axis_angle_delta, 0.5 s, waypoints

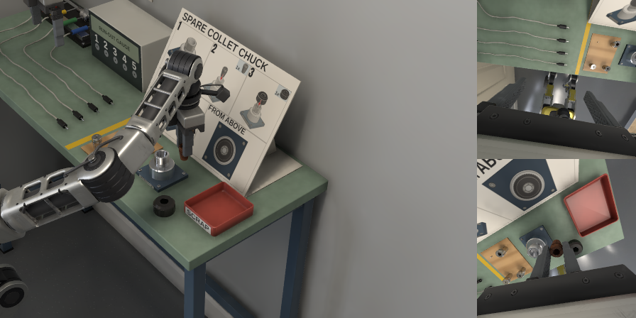R 505 -272 130, 0 0 -100, -18 -98 0, 23. L 382 129 267, 0 0 -100, 0 -100 0, 110. Base. Camera -258 -1436 1221, 48 61 -63, 81 -59 5

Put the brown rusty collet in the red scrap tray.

right position: 1.9 -9.8 -2.1; rotation: -0.97 0.16 0.17 0.2; gripper: 0.0
left position: 0.0 0.0 0.0
base: 0.0 0.0 0.0
